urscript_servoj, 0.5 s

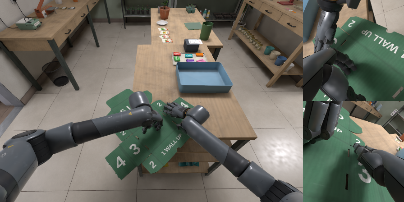R joints 14 31 -39 94 21 -46 18, 577 -136 761, 6 3 -100, 90 43 7, 30, tips 58 103 74, 33 144 96, 6 156 98, -22 145 96. L joints 42 34 -65 102 48 -67 12, 489 3 810, -16 25 -96, -50 81 29, 60, tips 16 -8 123, 27 -83 125, 6 -85 124, -16 -85 121. Torso joints 686. Base. Head 0 49. Camera 128 0 1438, 66 0 -75, 0 -100 0
servoj([0.2428, 0.5491, -0.6721, 1.6420, 0.3679, -0.7976, 0.3209]) # right
rq_move(175) # right
set_thumb([0.058, 0.103, 0.074]) # right
set_index([0.033, 0.144, 0.096]) # right
set_middle([0.006, 0.156, 0.098]) # right
set_ring([-0.022, 0.145, 0.096]) # right
servoj([0.7393, 0.5960, -1.1415, 1.7715, 0.8435, -1.1753, 0.2166]) # left
rq_move(97) # left
set_thumb([0.016, -0.008, 0.123]) # left
set_index([0.027, -0.083, 0.125]) # left
set_middle([0.006, -0.085, 0.124]) # left
set_ring([-0.016, -0.085, 0.121]) # left
set_torso([0.686])
set_base([0.000, 0.000, 0.0000])
set_head([0.0000, 0.8497])

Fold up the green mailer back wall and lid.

servoj([0.1558, 0.6704, -0.6325, 1.7432, 0.4603, -0.7905, 0.2741]) # right
rq_move(183) # right
set_thumb([0.058, 0.104, 0.074]) # right
set_index([0.034, 0.143, 0.096]) # right
set_middle([0.006, 0.151, 0.104]) # right
set_ring([-0.022, 0.143, 0.098]) # right
servoj([0.7419, 0.5915, -1.1449, 1.7611, 0.8449, -1.1784, 0.2146]) # left
rq_move(92) # left
set_index([0.027, -0.086, 0.125]) # left
